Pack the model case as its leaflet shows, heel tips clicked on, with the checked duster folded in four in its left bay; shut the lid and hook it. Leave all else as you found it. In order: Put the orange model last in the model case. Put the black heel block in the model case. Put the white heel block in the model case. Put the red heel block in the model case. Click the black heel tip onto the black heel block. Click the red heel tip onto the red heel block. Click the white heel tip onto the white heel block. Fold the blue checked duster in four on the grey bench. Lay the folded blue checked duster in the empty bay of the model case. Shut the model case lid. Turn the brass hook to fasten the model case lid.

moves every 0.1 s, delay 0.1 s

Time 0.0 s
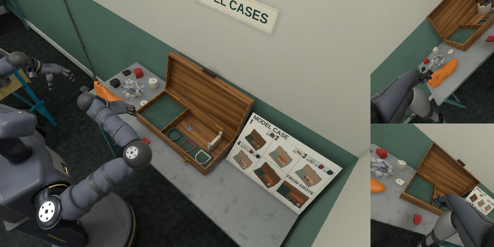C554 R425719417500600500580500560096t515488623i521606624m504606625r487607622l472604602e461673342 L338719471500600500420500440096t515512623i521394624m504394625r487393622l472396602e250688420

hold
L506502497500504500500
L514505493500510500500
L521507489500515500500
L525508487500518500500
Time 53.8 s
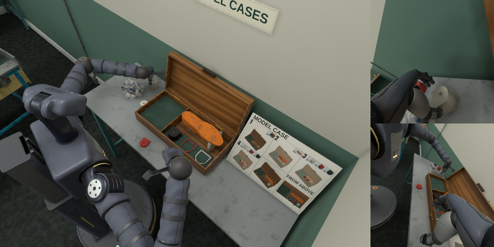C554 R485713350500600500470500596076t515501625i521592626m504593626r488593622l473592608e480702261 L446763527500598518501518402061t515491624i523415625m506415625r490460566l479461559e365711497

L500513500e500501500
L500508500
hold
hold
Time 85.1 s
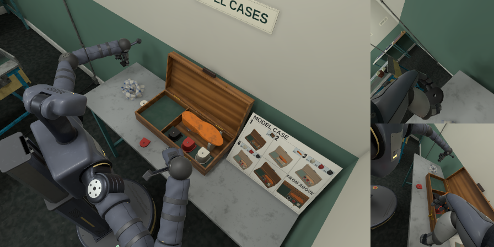C554 R485713350500600500470500596076t515501625i521592626m504593626r488593622l473592608e480703261 L402752557500600500557500418040t515482624i523428626m506427625r491460558l479460553e345703496

L514497475500518500500m500510497r499499499l500499498
L514499475499518500500
L514500474499519500500
L513500474500519500500r500498499e489496496
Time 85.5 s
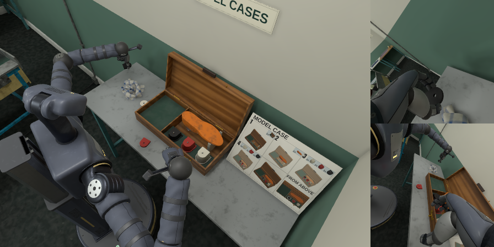C554 R485713350500600500470500596076t515501625i521592626m504593626r488593622l473592608e481703261 L408750547500600500533500406040t515482624i524428625m506427625r490459557l478458551e340703495

L513499475500519500500e490497497
L513499475499518500500
L514500475499518500500
L514499475500518500500
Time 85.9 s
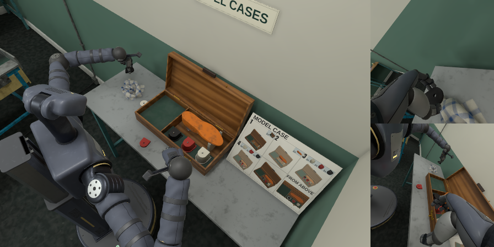C554 R485713350500600500470500596076t515501625i521592626m504593626r488593622l473592608e481703261 L413750536500600500505500400040t515482624i524428625m506427625r490457556l478458551e335702493

L513499475500518500500
L513499475500519499500
L514499475499519499500
L514499475499518500500
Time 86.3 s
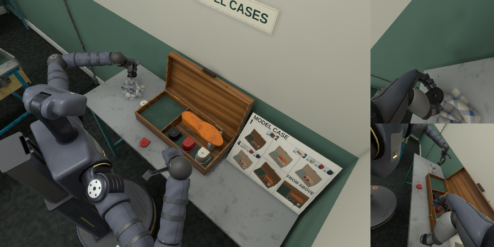C554 R485713350500600500470500596076t515501625i521592626m504593626r488593622l473592608e481703261 L419749525500600500478500403040t515482624i524428625m506427625r490457556l478458551e333703492

L514499475500518500500
L514499475500519500500
L513499475500519500500
L513499475500518499500
